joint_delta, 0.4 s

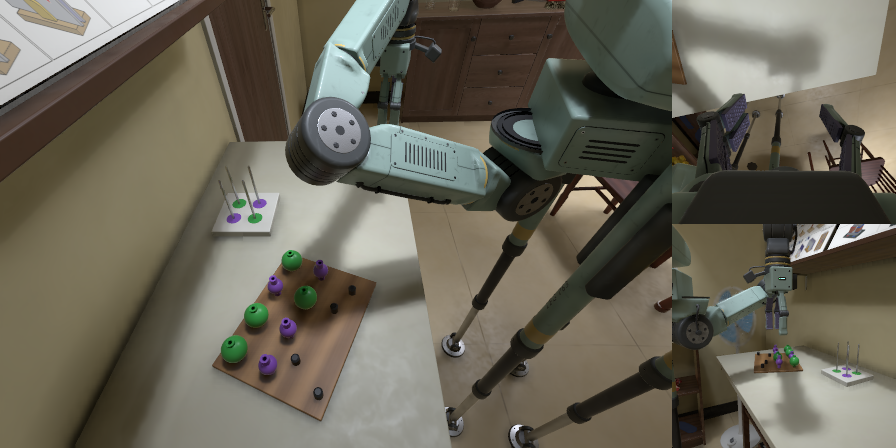R joints -34 109 52 123 51 108 77, 475 -169 243, 0 -1 -100, 2 -100 1, 91. Torso joints 600. Base. Camera 392 511 583, 22 -65 -72, -96 -28 -4

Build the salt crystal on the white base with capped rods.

R307494515504513498672464 T499 B500500500
